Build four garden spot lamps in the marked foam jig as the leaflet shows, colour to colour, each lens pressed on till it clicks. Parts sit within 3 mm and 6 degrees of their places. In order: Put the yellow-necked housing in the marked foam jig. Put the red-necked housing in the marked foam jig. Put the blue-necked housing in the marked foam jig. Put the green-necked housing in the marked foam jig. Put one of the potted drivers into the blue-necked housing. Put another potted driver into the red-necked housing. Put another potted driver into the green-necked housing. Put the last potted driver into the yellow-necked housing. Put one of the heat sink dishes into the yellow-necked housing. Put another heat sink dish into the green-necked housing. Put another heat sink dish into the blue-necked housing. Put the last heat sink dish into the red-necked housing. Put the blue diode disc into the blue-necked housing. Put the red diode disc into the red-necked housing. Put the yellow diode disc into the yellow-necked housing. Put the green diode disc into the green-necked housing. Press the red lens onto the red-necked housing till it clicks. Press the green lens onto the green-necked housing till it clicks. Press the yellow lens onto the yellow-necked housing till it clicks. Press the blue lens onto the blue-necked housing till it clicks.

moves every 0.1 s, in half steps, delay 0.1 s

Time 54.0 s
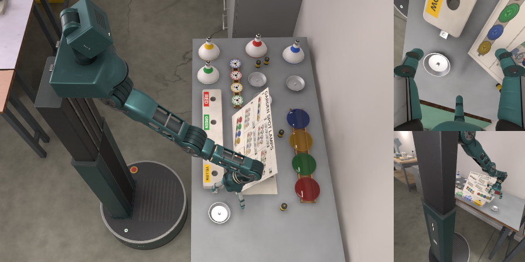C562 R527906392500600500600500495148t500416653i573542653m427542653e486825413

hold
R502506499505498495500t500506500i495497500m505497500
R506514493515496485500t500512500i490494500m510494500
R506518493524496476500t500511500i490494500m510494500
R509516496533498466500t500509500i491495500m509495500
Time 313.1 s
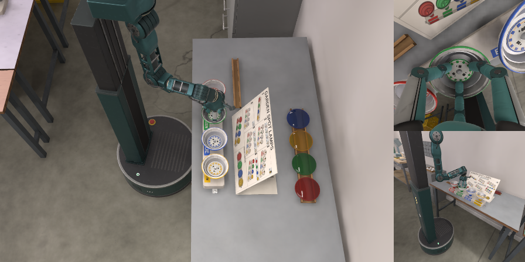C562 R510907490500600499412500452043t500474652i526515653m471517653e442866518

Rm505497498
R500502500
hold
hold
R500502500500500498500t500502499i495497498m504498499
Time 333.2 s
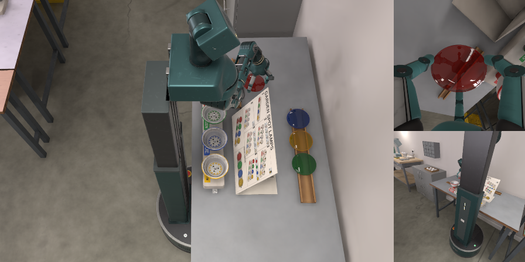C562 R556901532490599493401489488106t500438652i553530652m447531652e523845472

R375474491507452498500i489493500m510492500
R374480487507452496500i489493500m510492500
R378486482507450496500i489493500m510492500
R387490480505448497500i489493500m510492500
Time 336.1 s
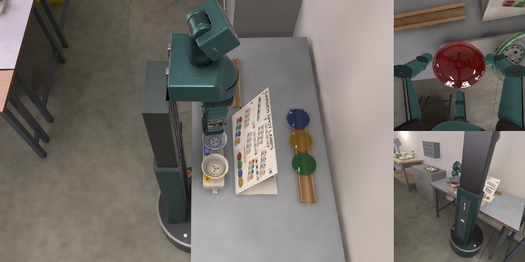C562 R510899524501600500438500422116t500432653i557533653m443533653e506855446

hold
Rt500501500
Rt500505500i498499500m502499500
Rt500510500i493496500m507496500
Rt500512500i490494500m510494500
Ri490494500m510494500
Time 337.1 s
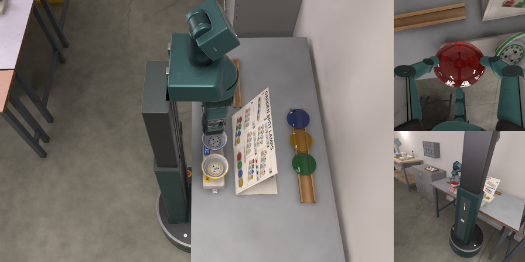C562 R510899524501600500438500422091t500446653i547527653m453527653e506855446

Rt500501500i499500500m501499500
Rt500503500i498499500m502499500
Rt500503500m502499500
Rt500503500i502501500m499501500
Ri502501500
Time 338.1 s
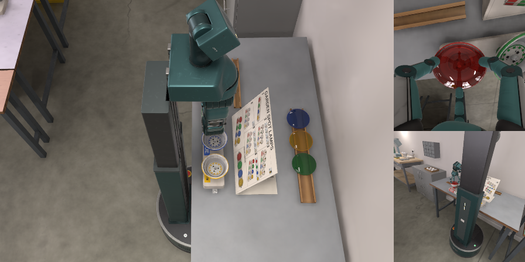C562 R510900524500600500438500422088t500447653i545526652m455526652e506855446

R501530498500500500500
R501532498t500500499
R502528501m499501501
R502518501
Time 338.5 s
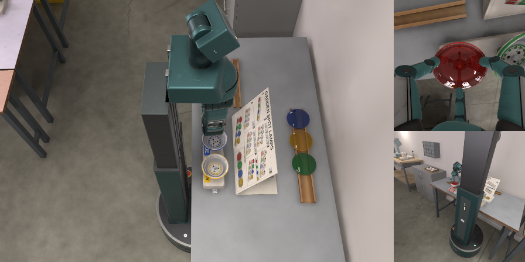C562 R509901524500600500438500422088t500448653i546527651m455526651e506855447

R502508501500500500500i499500503m498501502
R500494500
R501482498
R501482498
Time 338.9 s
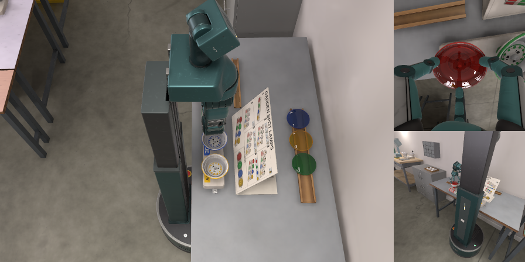C562 R509900524499600499438499422089t500448652i546526653m454527653e506855447

Ri500500499m501499499
Rt500500501
hold
R504498501500502500500t500497500i503502499m497501500
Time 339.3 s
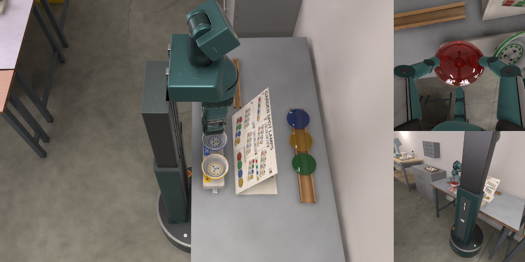C562 R510898524500600500438500422088t500448652i545526653m455526653e506855447

R521484506498512506500t500491500i508504500m492504500
R545470512497526510500t500486500i512507500m488507500
R578468518494540513500t500485500i513507500m487507500
R608478523492550512500
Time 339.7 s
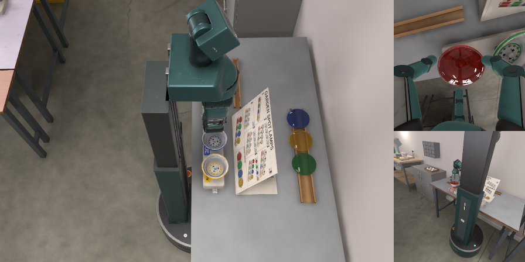C562 R514895525496600499431496428104t500439653i552530653m448530653e507855450

R623496523491554510500
R626512520491554508500t500499500
R626524513493550504500
R624530506491550501500
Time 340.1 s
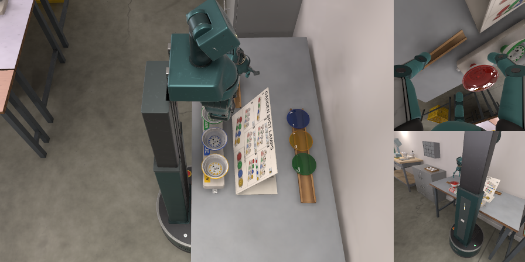C562 R539893530486599496409485461123t500430653i560535653m440535653e516850463

R623532496489550501500
R620534482489550501500
R614536462492550500500
R606534440492550500500
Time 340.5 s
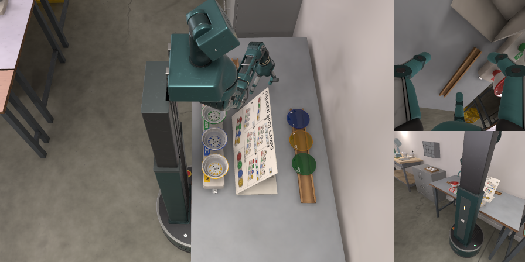C562 R566900529481598495402481499123t500430653i560535653m440535653e530842473

R595530422490550499500
R584526409490548499500
R575522399490548499500
R568520393490546499500
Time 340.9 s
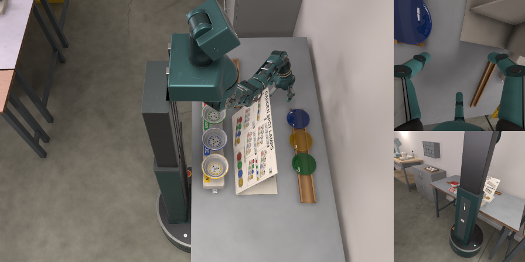C562 R588907513479598496409482537123t500430653i560535653m440535653e542838472

R561520391490546499500
R556518385490546497500
R552514384493544496500
R547514381493544496500
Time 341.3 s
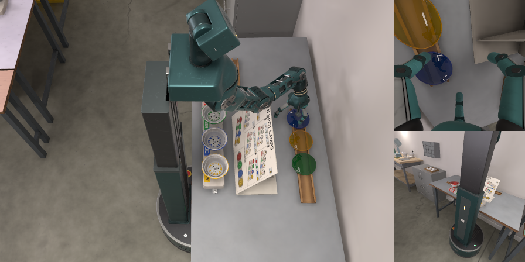C562 R602911489478597497428486568123t500430653i560535653m440535653e551838463

R541514379494544494500
R535514379494544492500
R531514378493544489500
R527516378494546486500
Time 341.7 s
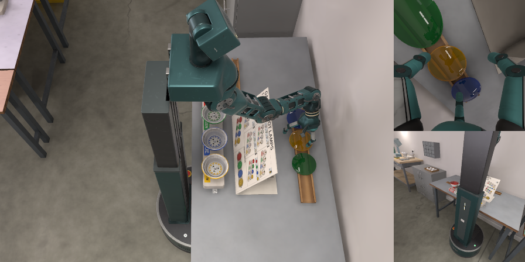C562 R611915462481598500455491589123t500430653i560535653m440535653e556839452

R520518385496548480500
R513518397494546477500
R506518431495534482500
R502520465497520489500
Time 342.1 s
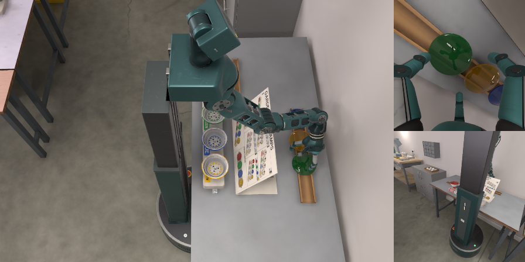C562 R616918437495600501489498599123t500430653i561535653m440535653e555842440

R502514488
hold
R502500501500500500500
R500498500
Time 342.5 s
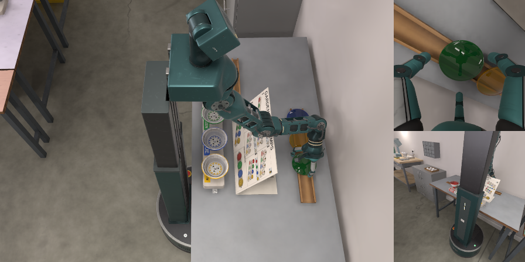C562 R617921432500600500498500600123t500430653i561535653m440535653e554843439

hold
hold
R493514502500504500500
R488526505498508499500
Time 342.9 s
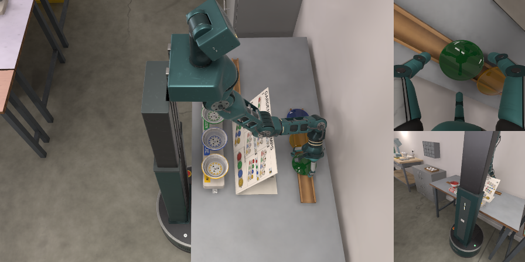C562 R617921432500600500498500600123t500430653i561535653m440535653e554843439

R492532506498508499500
R497534503
R500530500
R500520500
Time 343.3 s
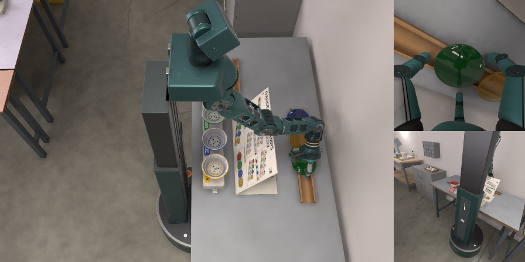C562 R615928433500600499503501600123t500430653i561535653m440535653e557841440

R500510500
hold
hold
hold
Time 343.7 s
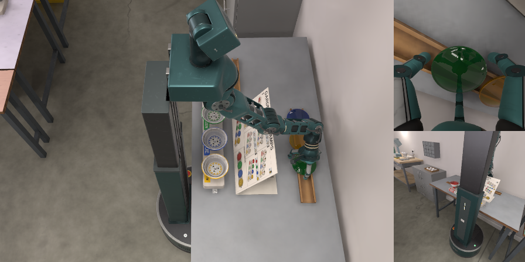C562 R615931433500600500502500600123t500430653i561535653m440535653e559839440

Rt500504500i498499500m502499500
Rt500506500i496498500m504498500
hold
Ri496498500m504498500
Ri496497500m504498500
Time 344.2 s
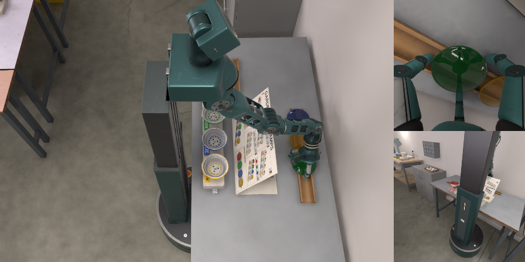C562 R615931433500600500502500600115t500435653i557533652m443533652e559839440

Rt500502500i496497500m504497500
Rt500498500i496497500m501500500
Rt500501500m504498500
Rt500506501i492495501m509495501
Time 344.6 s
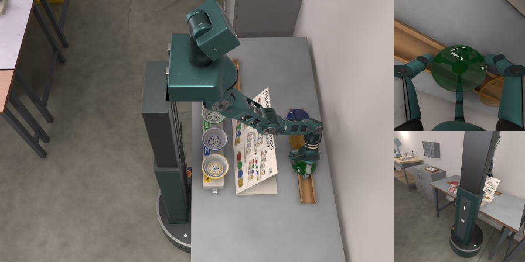C562 R615931433500600499502500600112t500434653i554531652m444532652e559839440

Rt500510501i488493501m513492501
R500496500
R501478502499498502500t500508500i488493500
R503456511499494504500
R500442542499484510500
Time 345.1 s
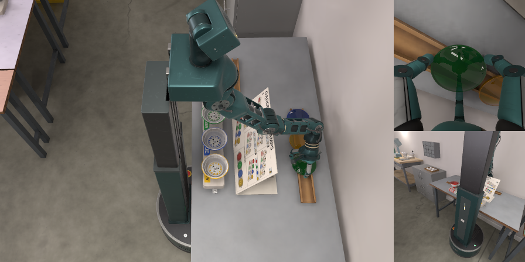C562 R615929433500600499502501600109t500436653i553531653m446531653e558840440

R497436572498472514500
R494440596496466513500
R487450611496466511500
R481460618497466510500
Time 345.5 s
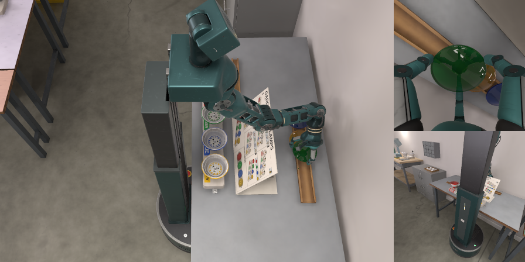C562 R614916447492600497484502599109t500436653i553531653m446531653e556841446

R476468618498466508500
R473470617498468506500
R471472617499468504500
R464474617499466502500
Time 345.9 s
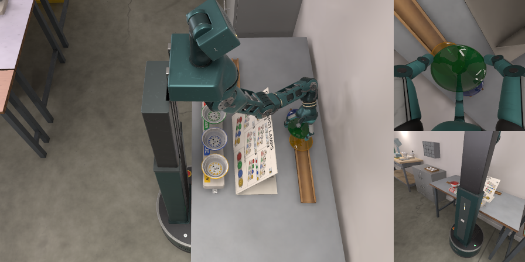C562 R609908473488599491459503591109t500436653i553531653m446531653e554837459

R458474617499464502500
R451472613501464502500
R444472608503462503500
R434470599502458501500
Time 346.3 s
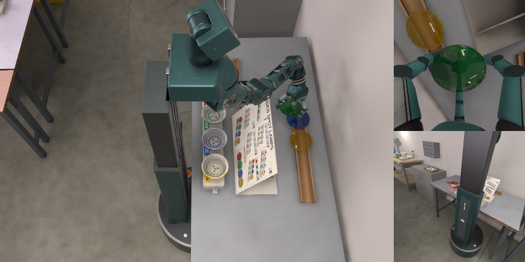C562 R600902498489599487436503577109t500436653i553531653m446531653e549833473

R426468592502456501500
R411466578504452501500
R399466563503450503500
R389470541503448503500
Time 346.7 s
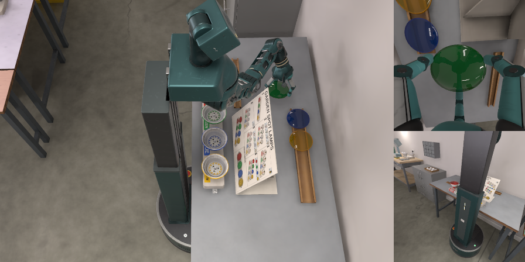C562 R584895519494599486414502550107t500436653i552530653m446531653e538835479

R383474519504446501500
R381482493506446502500
R381488472505446504500
R384492454505448504500
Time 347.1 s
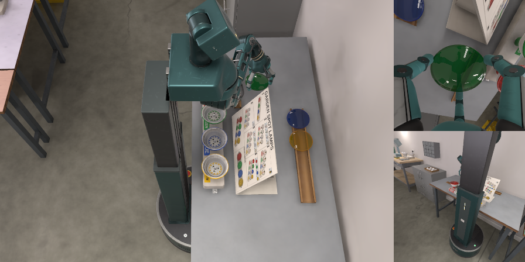C562 R558889524499599487401500512107t500436653i552530653m446531653e522845472

R388496443507448504500
R393502434506448506500
R398508429506450506500
R401512426507448504500
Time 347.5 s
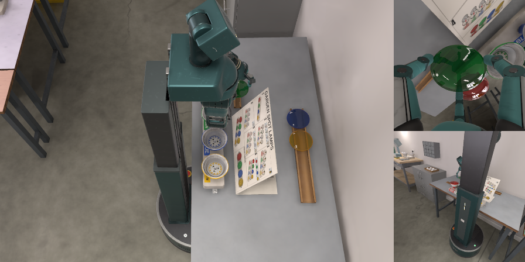C562 R533888512501600491404499472107t500436653i552530653m446531653e510854451

R404514425507446504500
R415516430508446507500
R430518441506448506500
R453522461505462504500
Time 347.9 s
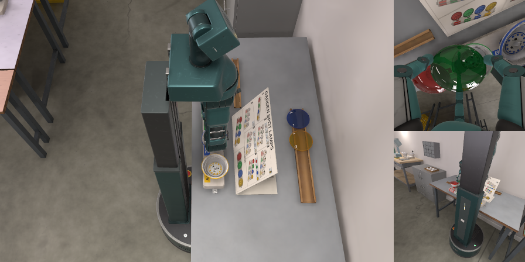C562 R513891496501600497423499436107t500436653i552530653m446531653e509857426

R475524480503478503500
R490516493
hold
hold
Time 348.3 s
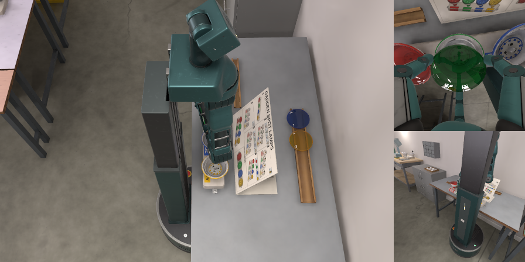C562 R506895490500600500438500422107t500436653i552530653m446531653e512856416

hold
R510514495t500507500i492494500m509494500
R519528491502500501500t500505500i494496500m507496500
R517530493t500504500i496496500m505497500
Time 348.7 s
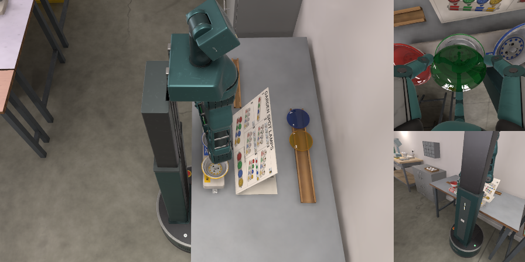C562 R507896490500600500438500422107t500436653i552530653m446531653e512855415

R507524498t500503500i497497500m504497500
R500512500t500502500i498497500m503498500
Ri498498500m502498500
Rt500500501i500499500m501499500
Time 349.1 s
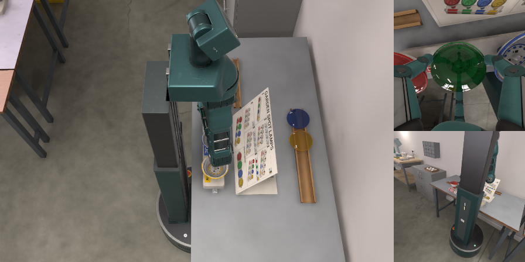C562 R509901489499600501438500422109t500435652i553531652m446531653e512855412

R500500500i500498500m501499500
Rt500501500m501499500
R500502500i500499500m501500500
R502502501498498499500t500500499m499500500
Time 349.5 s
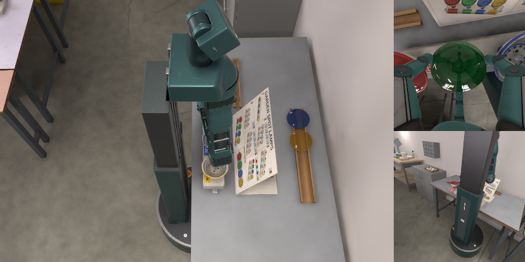C562 R509901489500600501438500422110t500435653i553531652m445531653e512855412

Rt500499500i501501500m499501500
R499498502t500498500i502501500m498501500
R499490502t500497500i503502500m498501500
R500482500t500497500i504502500m498501500
